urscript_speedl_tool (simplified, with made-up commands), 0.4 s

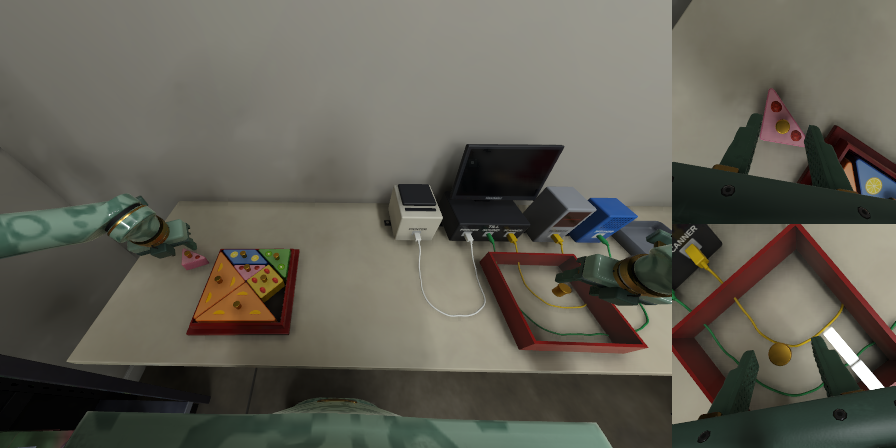R 544 466 230, 18 92 34, 88 1 -48, 54. L -420 503 354, -12 94 32, 93 -1 36, 44. Base. Head 1 49. Camera 1427, 0 75 66, 100 0 0

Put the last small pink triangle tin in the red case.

right: speedl(in_tool([0.000, 0.000, 0.000, 0.00, 0.00, 0.00]), a=5)
right: rq_move(130)
left: speedl(in_tool([-0.015, 0.000, 0.045, 0.01, 0.01, 0.03]), a=5)
left: rq_move(154)
set_base([0.000, 0.000, 0.000])
set_head([0.00, 0.00])
